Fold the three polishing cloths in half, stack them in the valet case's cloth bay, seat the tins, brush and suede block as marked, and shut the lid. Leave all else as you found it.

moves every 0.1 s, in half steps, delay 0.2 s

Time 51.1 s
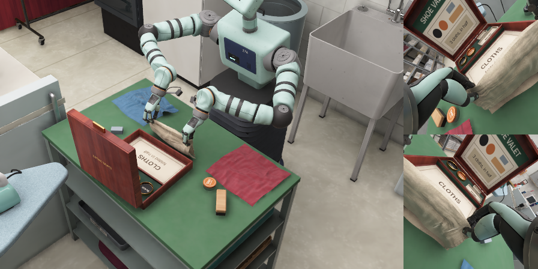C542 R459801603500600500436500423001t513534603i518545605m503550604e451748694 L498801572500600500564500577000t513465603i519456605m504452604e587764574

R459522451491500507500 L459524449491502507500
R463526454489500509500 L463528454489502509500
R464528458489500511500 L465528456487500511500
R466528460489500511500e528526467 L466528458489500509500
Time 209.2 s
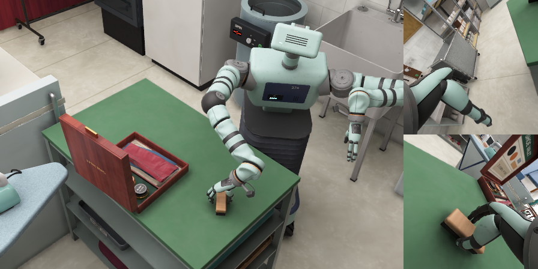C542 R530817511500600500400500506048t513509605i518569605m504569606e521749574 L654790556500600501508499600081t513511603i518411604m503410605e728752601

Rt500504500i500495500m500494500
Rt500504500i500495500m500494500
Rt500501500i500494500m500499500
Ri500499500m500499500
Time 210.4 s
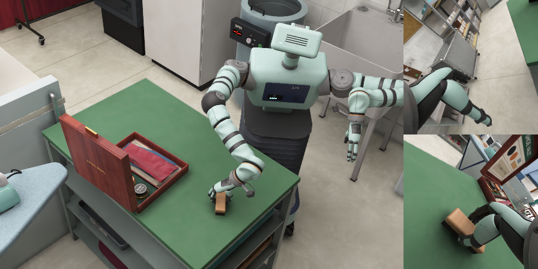C542 R530817511500600500400500506032t513516604i518560605m504560605e521749574 L654790556500600501508499600081t513511603i518411604m503410605e728752601

R498454504
R491436507
R479426512500498500500
R453434521500490500500
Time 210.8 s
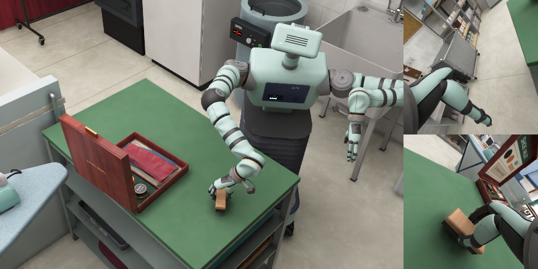C542 R530811512500600500400500506032t513515604i517560605m503560605e521747574 L654790556500600501508499600081t513511603i518411604m503410605e728752601

R428452528500480500500
R412474534500474500500
R403490537500474500500
R403496539500476500500
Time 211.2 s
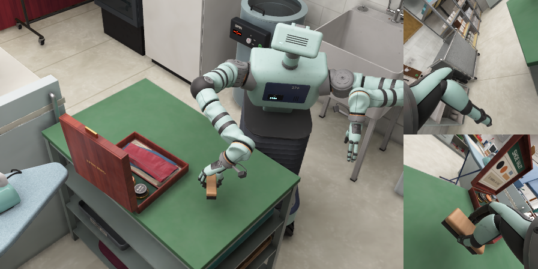C542 R515799517500600500400500492032t513515604i517560605m503559605e505738585 L654790556500600501508499600081t513511603i518411604m503410605e728752602

R403498539502476500500
R405496538502476500500
R405498538500476500500
R405498540500476500500
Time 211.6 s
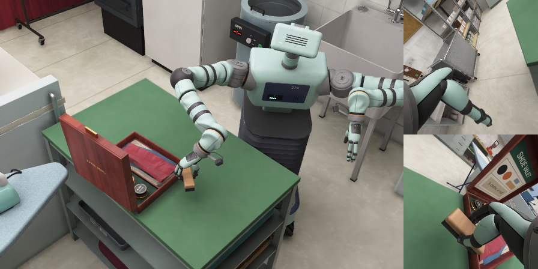C542 R496799524500600500403500475032t513515604i517560605m503559605e491740596 L654790556500600501508499600081t513511603i518411604m503410605e728752601

R405496540500476500500
R405496538500476500500
R405496538500476500500
R405496540500476500500t500518496i500490498m500494498
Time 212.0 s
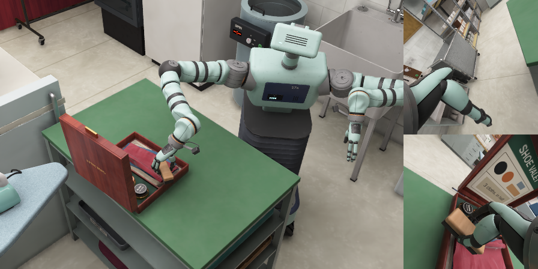C542 R472799533500600500410500456032t513515604i517560605m503559605e477744617 L654790556500600501508499600081t513511603i518411604m503410605e728752601

R405496540500476502500
R405496538500476502500
R405496538500474500500
R407496538500474500500
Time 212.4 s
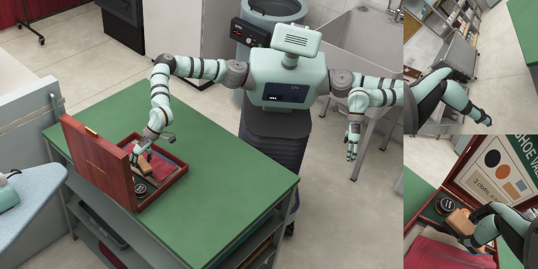C542 R453799541500600500419500442032t513515604i517560605m503560606e474745628 L654790556500600501508499600081t513511603i518411604m503410605e728752601

R409498538500476502500
R420508533500478502500
R434516529500480500500
R460522518500488500500
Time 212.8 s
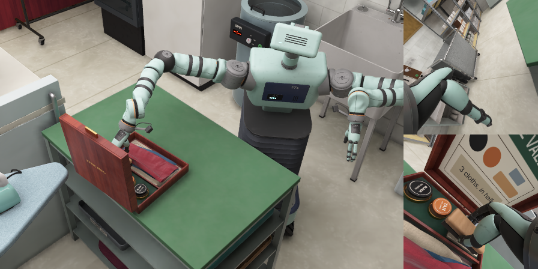C542 R430800549500600500433500426032t513515604i517560605m503560606e472746636 L654790556500600501508499600081t513511603i518411604m503410605e728752601

R481526510500496502500
R495516506
R502502502
hold
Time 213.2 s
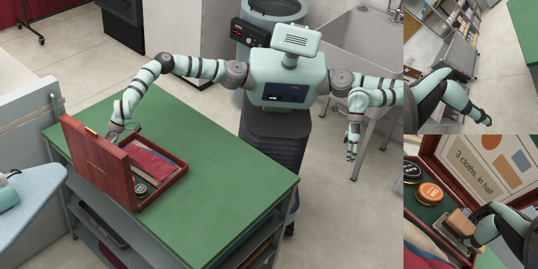C542 R424805552500600500437500423032t513515604i517560605m503560606e472747635 L654790556500600501508499600081t513511603i518411604m503410605e728752601

hold
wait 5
R506494501
hold
hold
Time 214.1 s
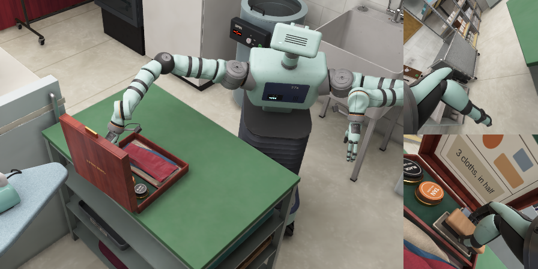C542 R424806552500600500437500423032t513515604i517560605m503560606e472747634 L654790556500600501508499600081t513511603i518411604m503410605e727752601

hold
R506500501500496500500
R508502501
R506500501498498500500
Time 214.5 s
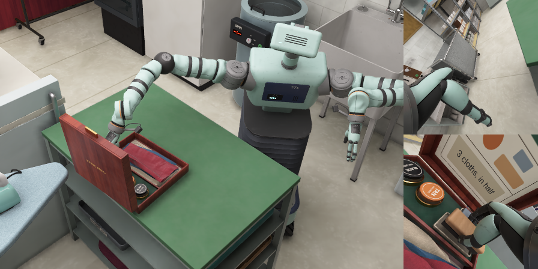C542 R425806551500600500437500422032t513515604i517560605m503560606e472747635 L654790556500600501508499600081t513511603i518411604m503410605e727752601

R504498502498498500500
R502496502
hold
hold
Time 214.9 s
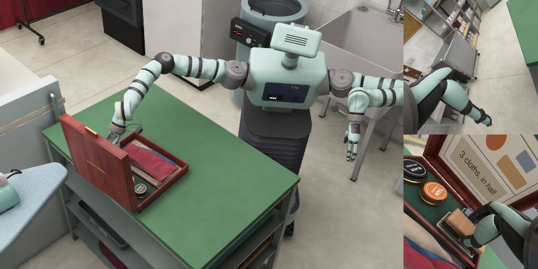C542 R425807551500600500439500421032t513515604i517560605m503560606e472747635 L654790556500600501508499600081t513511603i518411604m503410605e727752601

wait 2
R502498502502496502500
R500500502502494502500
R500502502
R502506502
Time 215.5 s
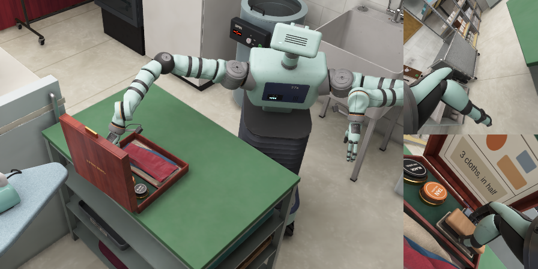C542 R425807551499600500440500420032t513515604i517560605m503560606e472747634 L654790556500600501508499600081t513511603i518411604m503410605e727752601

R502506502
R502506502
R502504502
R502500502
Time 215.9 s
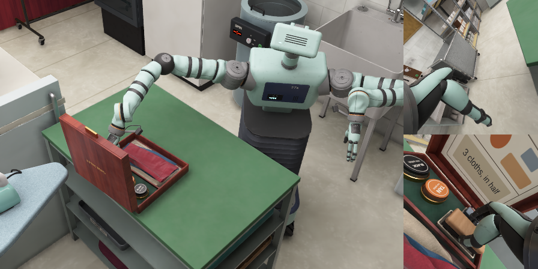C542 R425809551499600500441500419032t513515604i517560605m503560606e472748634 L654790556500600501508499600081t513511603i518411604m503410605e727752601

hold
hold
Rt500509499i500495499m500496499
R502494502t500499500i500499500m500499500
R502492502i500501500m500501500
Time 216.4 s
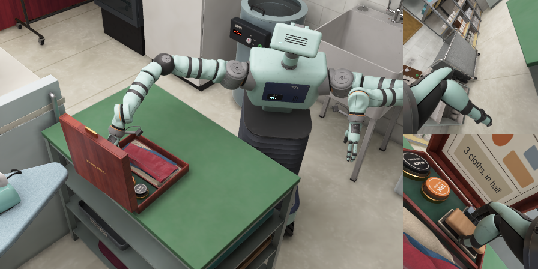C542 R425810551499600500441500419032t513515604i517560605m503560606e472748634 L654790556500600501508499600081t513511603i518411604m503410605e727752601

R502490502t500499500i500502500m500502500
R502486502t500499500i500503500m500503500
R502480502t500498500i500503500m500503500
R502470502t500493500i500508500m500509500
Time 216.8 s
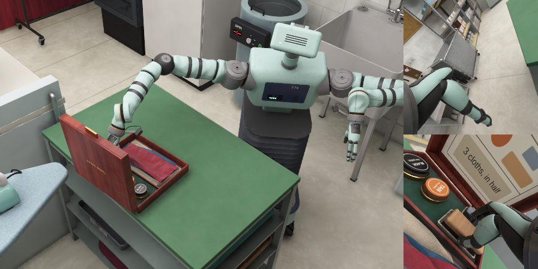C542 R425809551499600500441500419037t513513605i518562605m503562606e472748634 L654790556500600501508499600081t513511603i518411604m503410605e727752601

R504460502t500495500
R513450513t500497500
R521446525i500502500
R523458529
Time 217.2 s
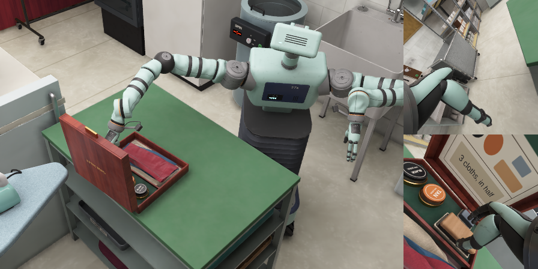C542 R425802552499600500441500419049t512508605i518569605m503570606e472747635 L654790556500600501508499600081t513511603i518411604m503410605e727752601

R521474525
R512488515
R505494507
hold
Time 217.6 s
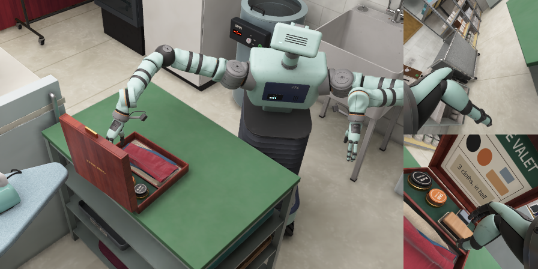C542 R429795557499600500441500419051t512507605i518570605m503571606e472744643 L654790556500600501508499600081t513511603i518411604m503410605e727752601

R502496500
R502494502 L502496502
R502484504e500490496 L502486504e498492500
R502470504498500500500e500476498 L502472504498500500500e499476506
